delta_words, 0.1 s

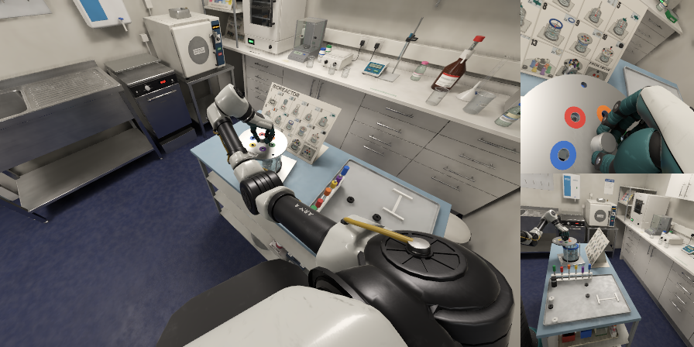R 7 461 574, 3 100 -1, 93 -3 36, 16, tips 15 32 124, 22 63 126, 4 62 125, -12 57 122, -27 58 109. Base. Head -25 50. Camera 688, 0 77 64, 100 0 0

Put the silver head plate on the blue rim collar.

R right 2 up 2 away 2 tipaway 0 close 15t503527489i498482493m501491496r500500500l500500500 B500500500 E501500
